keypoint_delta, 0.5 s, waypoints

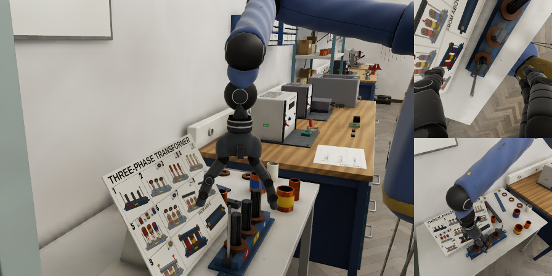R 79 387 854, 0 100 0, 100 0 1, 152, tips 0 -91 177, 15 90 178, -15 91 178. Base. Camera 551, 0 26 97, 100 -1 0

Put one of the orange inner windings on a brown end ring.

R520477532525499505474499496t500516499i500481499m500481500
